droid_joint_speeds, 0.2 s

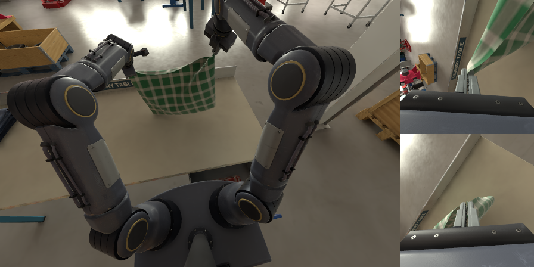R joints -30 28 -24 61 -17 62 57, 634 -205 1272, 56 -5 -83, -63 -67 -38, 4. L joints -22 42 -17 61 -38 45 -50, 723 210 1179, 66 24 -71, -69 -18 -70, 2. Torso joints 569. Base. Head -12 57. Camera 42 -14 1569, 53 -11 -84, -20 -98 0

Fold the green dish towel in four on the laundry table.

[0.09, 0.04, -0.10, 0.03, 0.16, -0.07, 0.51, 0.95, 0.16, -0.09, 0.31, -0.21, 0.27, 0.46, -0.62, 1.00, 0.000, 0.000, 0.000, 0.00, 0.00, 0.00]
